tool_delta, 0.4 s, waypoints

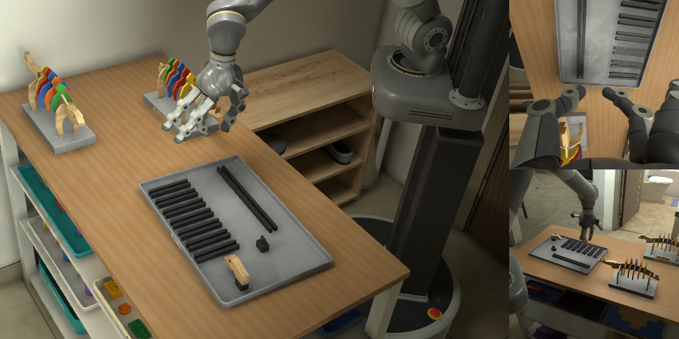R -9 950 1371, -2 100 -8, -83 -6 -55, 29, tips 0 -27 176, 30 125 157, 0 25 178, -30 124 157. Camera 1127, 6 62 78, 100 -9 0

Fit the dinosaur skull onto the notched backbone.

R646556537499492501501t500500500i500500501m500500500r500501500
